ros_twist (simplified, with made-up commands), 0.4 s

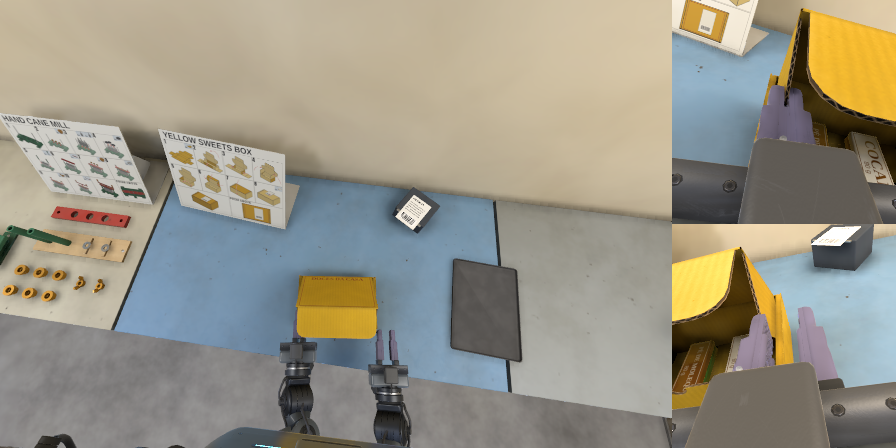R 212 -132 146, 99 8 -11, 8 -100 -4, 24. L 240 113 129, 99 12 -9, 13 -99 4, 2. Base. Camera 215 6 945, 36 4 -93, 10 -99 0

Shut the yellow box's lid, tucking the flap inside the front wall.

right_twist: {linear: {x: 0.092, y: 0.047, z: 0.198}, angular: {x: -0.09, y: 0.10, z: 0.47}}
right_gripper: {position: 0.000}
left_twist: {linear: {x: 0.001, y: 0.000, z: 0.000}, angular: {x: -0.01, y: 0.00, z: -0.01}}
left_gripper: {position: 0.000}
cmd_vel: {linear: {x: 0.000, y: 0.000}, angular: {z: 0.000}}
